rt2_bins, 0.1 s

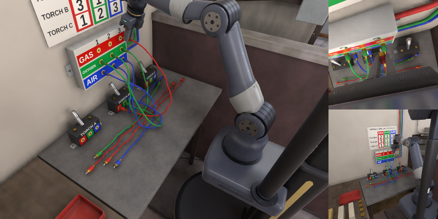R 683 -88 327, 37 1 -93, 2 -100 0, 15. Base. Camera 88 620 748, 35 -63 -69, -86 -51 3

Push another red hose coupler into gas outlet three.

0 129 128 127 128 128 128 255 128 128 128
